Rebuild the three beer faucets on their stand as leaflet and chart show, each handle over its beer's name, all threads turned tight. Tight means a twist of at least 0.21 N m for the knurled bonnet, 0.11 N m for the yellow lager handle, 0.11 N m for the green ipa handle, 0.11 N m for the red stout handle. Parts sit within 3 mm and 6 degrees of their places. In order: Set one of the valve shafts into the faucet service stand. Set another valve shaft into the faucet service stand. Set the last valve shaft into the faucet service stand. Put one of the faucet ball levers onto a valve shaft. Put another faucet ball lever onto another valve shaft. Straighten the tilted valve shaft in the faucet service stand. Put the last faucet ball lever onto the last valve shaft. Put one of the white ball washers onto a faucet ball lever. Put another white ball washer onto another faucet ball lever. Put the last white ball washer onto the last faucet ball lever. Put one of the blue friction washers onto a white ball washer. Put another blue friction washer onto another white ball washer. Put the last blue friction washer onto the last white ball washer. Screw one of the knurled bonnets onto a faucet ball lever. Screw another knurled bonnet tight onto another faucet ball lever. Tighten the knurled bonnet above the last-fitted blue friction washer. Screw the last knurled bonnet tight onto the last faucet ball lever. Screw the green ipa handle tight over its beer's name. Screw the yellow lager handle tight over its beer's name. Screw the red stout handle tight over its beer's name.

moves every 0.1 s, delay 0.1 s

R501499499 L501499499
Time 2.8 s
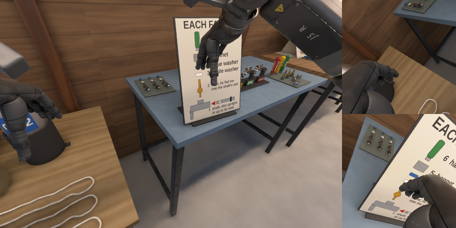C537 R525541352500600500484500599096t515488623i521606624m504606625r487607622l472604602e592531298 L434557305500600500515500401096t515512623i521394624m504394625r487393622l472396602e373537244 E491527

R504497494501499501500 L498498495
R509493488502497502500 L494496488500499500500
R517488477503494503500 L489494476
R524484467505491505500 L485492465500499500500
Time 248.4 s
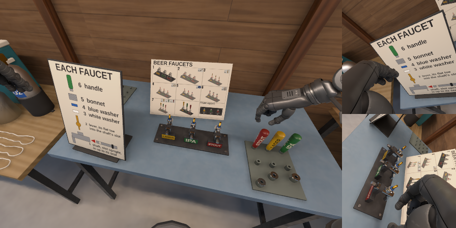C546 R582595331503599510407499537012t514528624i515567626m506543574r490540566l478539559e635544252 L419550303500600500517500401096t515512623i521394624m504394625r487393622l472396602e367552254 E491545

R513498483492505502500
R506499493496502501500
R501500499
hold
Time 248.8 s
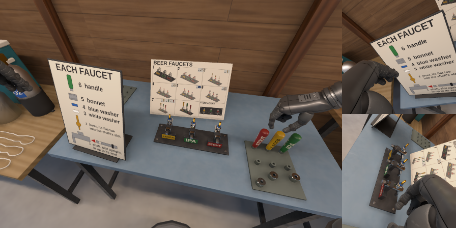C546 R587594325500600500410500543012t514528624i515567626m506543574r490540566l478539559e634537245 L419550303500600500517500401096t515512623i521394624m504394625r487393622l472396602e367552254 E491545

hold
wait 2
Rt501498501i500502501m500500501
Rt500490502i500511502m499501512
Rt500477502i503524502m498513534
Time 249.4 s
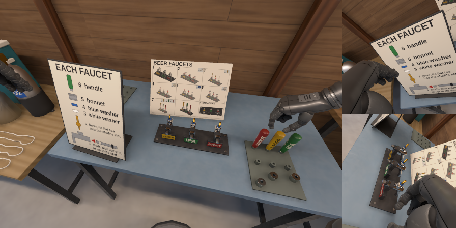C546 R587594325500600500409500542013t515527624i515567626m506543574r490540566l478539559e634537245 L419550303500600500517500401096t515512623i521394624m504394625r487393622l472396602e367552254 E491545

Rt500468499i506531499m497541546
Rt501471497i506526496m499554536
Ri505514496m502547514
Rm503526501
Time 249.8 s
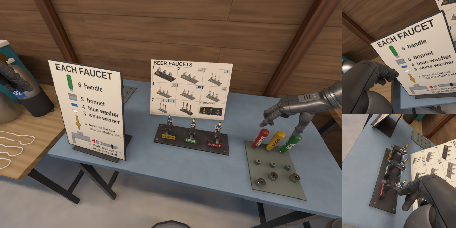C546 R587594325500600500409500542080t515495625i521600626m504580624r490540566l478539559e634537245 L419550303500600500517500401096t515512623i521394624m504394625r487393622l472396602e367552254 E491545

hold
Ri501501500
Rm500501500
hold
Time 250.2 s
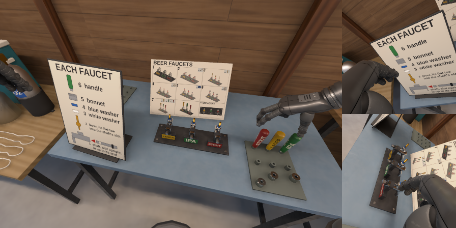C546 R587594325500600500409500542096t515488623i523606624m507606625r490540566l478539559e634537245 L419550303500600500517500401096t515512623i521394624m504394625r487393622l472396602e367552254 E491545

R501501499t499508501i500491501m500496500
R506506494501499500500t499514501i500486501m500490500
R512513487501498501500t500515501i500486501m500488500
R520522480502498502500t500512500i500488500m500488500
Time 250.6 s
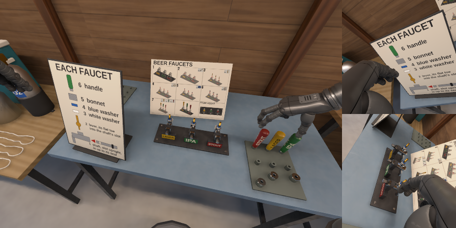C546 R587595324500600501409500542088t515496624i524597625m506602625r490540566l478539559e634536244 L419550303500600500517500401096t515512623i521394624m504394625r487393622l472396602e368552254 E491545

R525530476503497503500t500513500i500488500m500488500
R529536475503496503500t500514500i500489500m500488500
R529538477502494502500t500512500i500489500m500488500
R531540481501493500500t500503500i500495500m500488500
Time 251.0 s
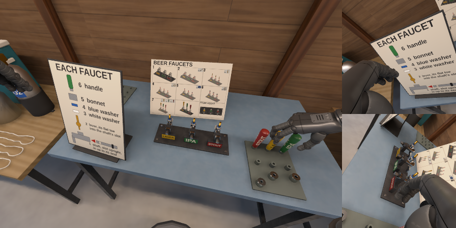C546 R597606316496600504408495538055t515513624i524581625m506585625r490540566l478539559e633534236 L419550303500600500517500401096t515512623i521394624m504394625r487393622l472396602e367552254 E491545

R532540484500491499500t500502500i500496500m500495500
R533540487499489498500t500499500i500499500m500499500
R533540491498487497500t501513498i499492499m500496499r500500499l501501499
R533539495497487496500t500502500i500499500m500498500r500500501l501500500
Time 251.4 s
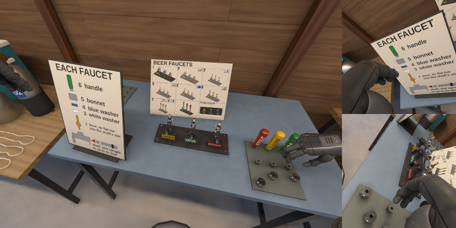C546 R610622309496600504404495527042t515518624i524574626m506576625r490540566l478539559e634538237 L419550303500600500517500401096t515512623i521394624m504394625r487393622l472396602e367552254 E491545

R529538498497488496500i500501500r500500501
R520533499498492497500
R510527500499495498500
R503514500r500500499
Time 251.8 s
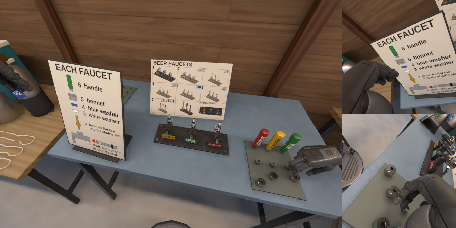C546 R621638307499600501401499512038t515521624i523573625m506574625r490540567l479539560e635546246 L419550303500600500517500401096t515512623i521394624m504394625r487393622l472396602e367552254 E491545

hold
hold
hold
R499499500
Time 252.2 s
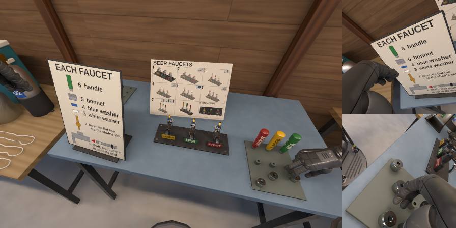C546 R622642307500600500401500510038t515520624i523573625m506574625r490540566l479539559e635547248 L419550303500600500517500401096t515512623i521394624m504394625r487393622l472396602e367552254 E491545

hold
R499499501
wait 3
R500504501
R501508501499500500500
R500511501
